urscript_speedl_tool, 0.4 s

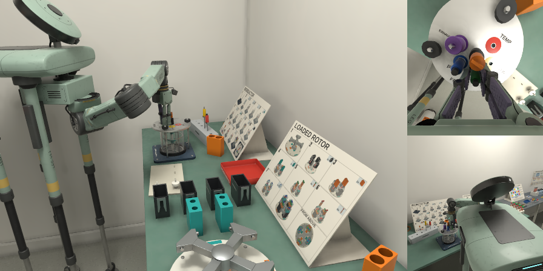R -198 447 1347, 1 100 -1, 70 -1 -72, 20. Base. Camera 624, -1 36 93, 100 3 0

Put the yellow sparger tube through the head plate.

speedl(in_tool([0.002, 0.002, -0.029, 0.00, 0.00, 0.00]), a=5)
rq_move(189)
set_base([0.000, 0.000, 0.000])
